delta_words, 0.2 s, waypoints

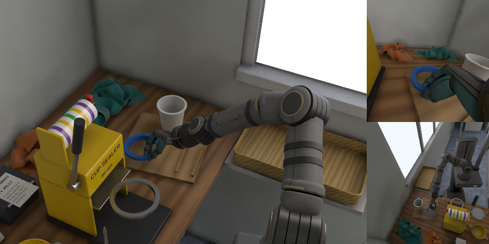R -78 1004 968, -51 83 -23, -41 0 91, 8, tips 13 29 105, 18 49 106, 4 50 105. Base. Camera 1063, 1 67 74, 100 -2 0

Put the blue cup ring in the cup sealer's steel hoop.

R right 27 up 41 near 34 ccw 5 close 8t502516494i499490497m500496498 B501500500
